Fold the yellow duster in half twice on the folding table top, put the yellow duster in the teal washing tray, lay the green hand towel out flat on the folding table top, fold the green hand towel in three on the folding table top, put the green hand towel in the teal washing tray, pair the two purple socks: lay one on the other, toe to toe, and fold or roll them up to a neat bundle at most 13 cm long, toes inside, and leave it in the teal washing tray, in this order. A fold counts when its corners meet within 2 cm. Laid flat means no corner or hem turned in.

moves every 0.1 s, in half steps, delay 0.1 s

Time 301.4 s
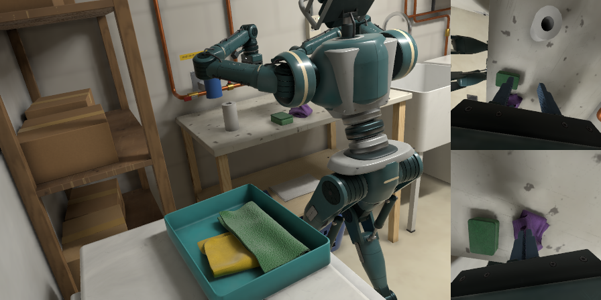C521 R569611642494600507572500570004e645538650 L522580628500600500462500593050e477544571

R497516523497510497500
R497520518493508495500
R499518513493508495500
R499514508495506496500
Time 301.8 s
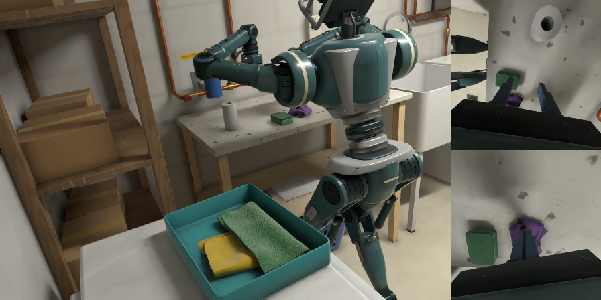C521 R568614648496600504577500563004e643541651 L522580628500600500462500593050e477544571

R500508504
hold
hold
hold
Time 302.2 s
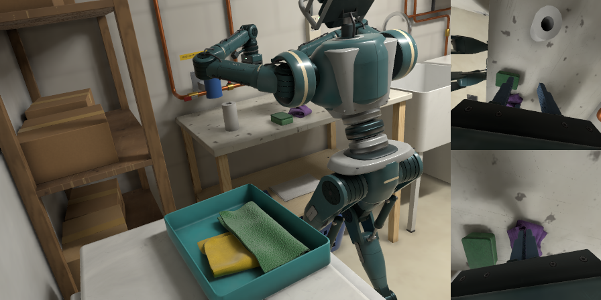C521 R568615648498600503579500562004e642542651 L522580628500600500462500593050e477544571

R497506501499502497500
R497512503497502497500
R497516503494502498500
R497514503494502498540
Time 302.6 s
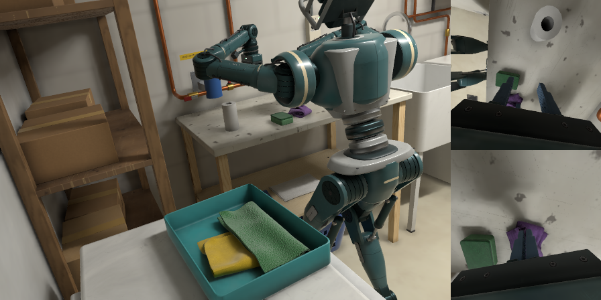C521 R567617649499600501579500561004e641543651 L522580628500600500462500593050e477544571

R497508501499502497540
R500502500501500498540
R500500500500500500540
R500498500499500502536
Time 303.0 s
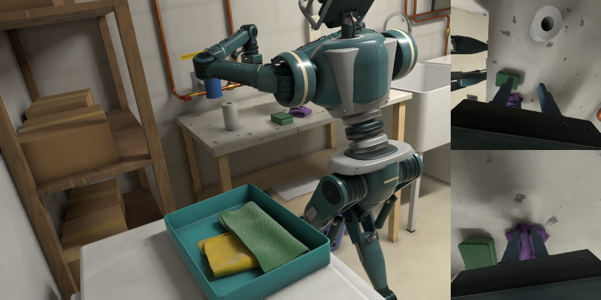C521 R567619649501600500580500560033e640544651 L522580628500600500462500593050e477544571

R500500500
hold
hold
R500498500
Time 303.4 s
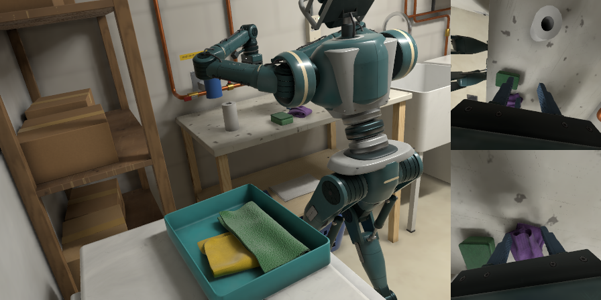C521 R567619649500600500580500561060e640545651 L522580628500600500462500593050e477544571

R502490501500502500500
R503480499500504500507
R504470495500506500500e504476495
R502460494500506500510
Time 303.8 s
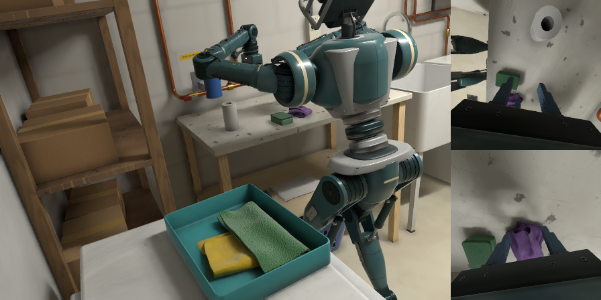C521 R567615649500600500581500558067e641542651 L522580628500600500462500593050e477544571

R502456494500506500500
R504458495500508500500
R504466495
R503476497500504500500
